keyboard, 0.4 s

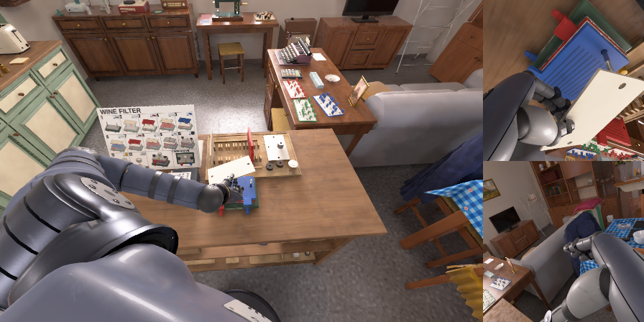R 575 217 -39, -17 48 86, 93 -22 30, 96, tips 15 -12 123, 21 106 124, 4 106 125, -13 107 122, -28 104 102. L -34 608 412, 23 21 95, -19 -95 25, 0, tips 15 -40 124, 24 -55 125, 6 -53 126, -10 -43 56, -22 -42 51. Base. Head 35 51. Camera 783, 0 77 63, 100 0 0

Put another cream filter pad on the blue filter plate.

L> f24 s21 i6 e8 j7
